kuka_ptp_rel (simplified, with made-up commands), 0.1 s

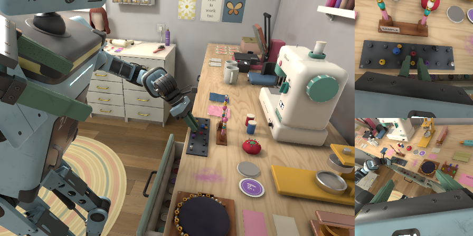R joints 36 81 59 136 -55 94 35, 268 -319 410, 62 48 -62, 49 -86 -17, 110. L joints 65 47 -55 125 -145 76 45, 506 175 39, 60 -21 -78, -33 -94 0, 19. Torso joints 440. Base. Camera 406 -601 529, 3 86 -50, 100 -1 4

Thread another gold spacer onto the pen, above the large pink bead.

L: PTP_REL {A1 -0.27, A2 -0.17, A3 -0.16, A4 -0.32, A5 -0.40, A6 -0.32, A7 -0.03}
